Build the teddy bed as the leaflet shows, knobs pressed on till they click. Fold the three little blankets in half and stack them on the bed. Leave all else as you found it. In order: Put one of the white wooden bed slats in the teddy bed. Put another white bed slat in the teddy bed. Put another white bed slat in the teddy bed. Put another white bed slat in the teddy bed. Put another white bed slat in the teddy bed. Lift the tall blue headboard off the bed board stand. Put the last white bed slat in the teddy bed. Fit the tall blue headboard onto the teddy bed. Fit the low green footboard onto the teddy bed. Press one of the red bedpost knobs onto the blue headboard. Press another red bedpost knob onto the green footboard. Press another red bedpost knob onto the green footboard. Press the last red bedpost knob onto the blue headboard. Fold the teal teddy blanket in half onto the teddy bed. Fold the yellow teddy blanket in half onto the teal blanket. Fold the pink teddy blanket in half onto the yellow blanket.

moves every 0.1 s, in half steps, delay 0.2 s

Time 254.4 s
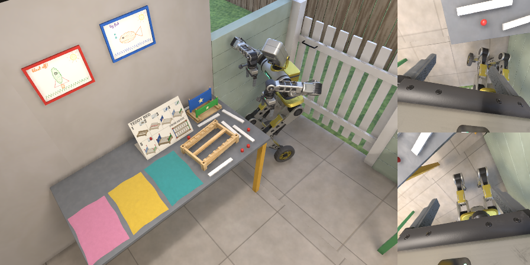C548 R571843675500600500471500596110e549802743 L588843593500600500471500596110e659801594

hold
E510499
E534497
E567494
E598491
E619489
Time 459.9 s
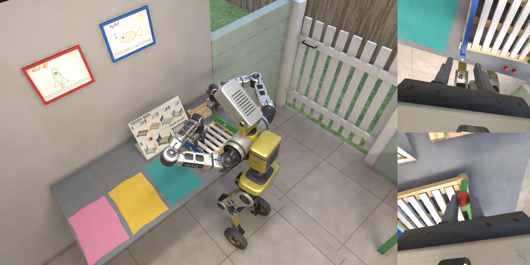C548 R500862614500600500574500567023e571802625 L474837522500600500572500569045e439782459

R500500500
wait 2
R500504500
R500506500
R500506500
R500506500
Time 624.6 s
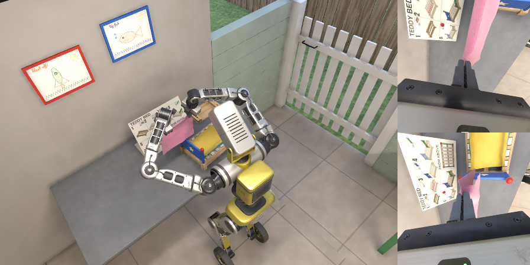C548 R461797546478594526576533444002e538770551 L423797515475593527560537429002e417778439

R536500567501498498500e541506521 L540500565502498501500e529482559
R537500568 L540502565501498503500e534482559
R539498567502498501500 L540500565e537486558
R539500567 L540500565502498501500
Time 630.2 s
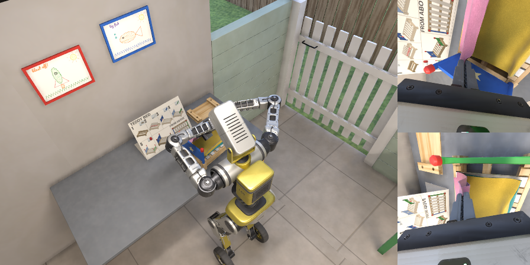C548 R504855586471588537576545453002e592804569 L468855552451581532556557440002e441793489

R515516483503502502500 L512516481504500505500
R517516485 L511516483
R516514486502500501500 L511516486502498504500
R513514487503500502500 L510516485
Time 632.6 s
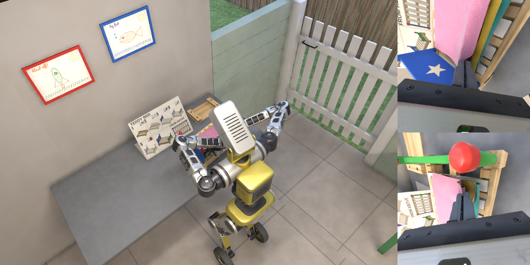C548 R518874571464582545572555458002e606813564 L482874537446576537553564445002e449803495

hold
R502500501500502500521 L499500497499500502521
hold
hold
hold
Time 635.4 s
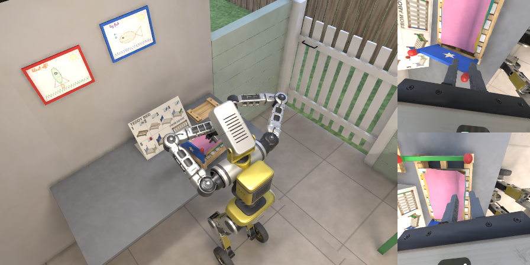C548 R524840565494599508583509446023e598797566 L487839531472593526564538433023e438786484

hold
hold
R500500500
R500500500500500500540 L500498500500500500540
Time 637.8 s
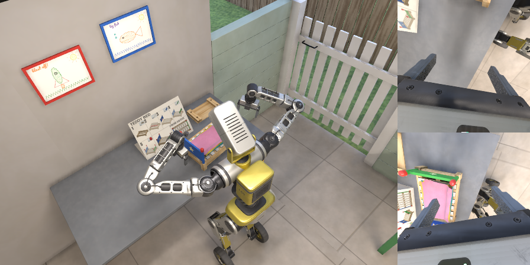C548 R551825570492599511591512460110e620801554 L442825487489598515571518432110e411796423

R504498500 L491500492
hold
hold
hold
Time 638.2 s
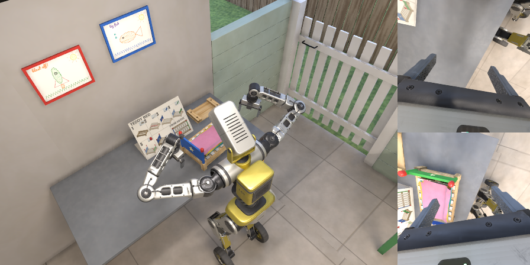C548 R554824571492599511592512462110e622802552 L438825483490598514572517433110e411797417

hold
hold
hold
hold
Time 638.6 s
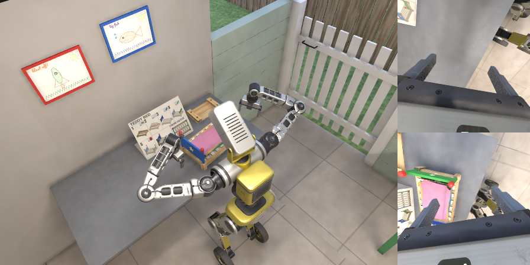C548 R554825571492599511592512462110e622802552 L438825483490598514572517433110e411797417

hold
hold
hold
hold
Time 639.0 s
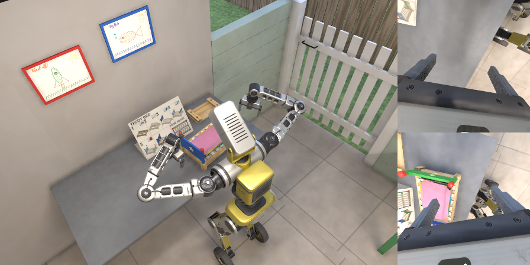C548 R554825571492599511592512462110e622802552 L438825483490598514572517433110e411797417

done
